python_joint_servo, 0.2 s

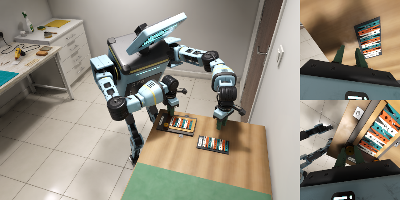R joints 118 13 -83 109 -90 96 9, 408 9 43, 0 1 -100, 100 -8 0, 25. L joints 132 12 -106 47 -73 88 43, 673 148 75, 0 -1 -100, 17 -98 1, 34. Torso joints 355. Base. Camera 1226 -539 913, -70 36 -62, 50 87 -6
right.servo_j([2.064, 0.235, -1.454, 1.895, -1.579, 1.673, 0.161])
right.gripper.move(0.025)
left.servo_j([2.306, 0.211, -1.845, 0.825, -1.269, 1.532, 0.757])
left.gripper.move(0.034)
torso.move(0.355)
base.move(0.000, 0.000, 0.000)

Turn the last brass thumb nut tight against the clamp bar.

right.servo_j([2.059, 0.239, -1.449, 1.894, -1.580, 1.681, 0.672])
right.gripper.move(0.016)
left.servo_j([2.306, 0.210, -1.845, 0.823, -1.269, 1.532, 0.757])
